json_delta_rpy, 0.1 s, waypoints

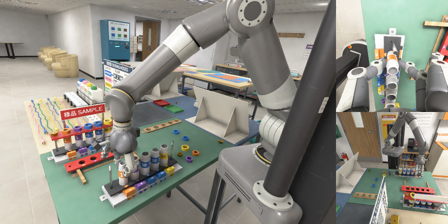R 265 491 900, 4 0 -100, 94 35 4, 26, tips 0 -25 175, 30 107 171, 0 25 178, -30 95 176. Base. Camera -275 549 1347, 86 -35 -37, -35 -94 8

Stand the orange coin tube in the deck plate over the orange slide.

{"arm": {"position": {"x": 0.1, "y": 0.1, "z": -0.7}, "rotation": {"roll": -0.2, "pitch": 0.2, "yaw": -0.1}, "grip": 0.08, "thumb": {"thumb_x": 0.0, "thumb_y": 5.0, "thumb_z": -0.5}, "index": {"index_x": 0.0, "index_y": 0.0, "index_z": -0.5}, "middle": {"middle_x": 0.0, "middle_y": -8.0, "middle_z": -2.0}, "ring": {"ring_x": 0.0, "ring_y": -0.1, "ring_z": 0.1}}, "base": {"forward": -0.8, "left": 0.0, "turn_left": 0.0}}
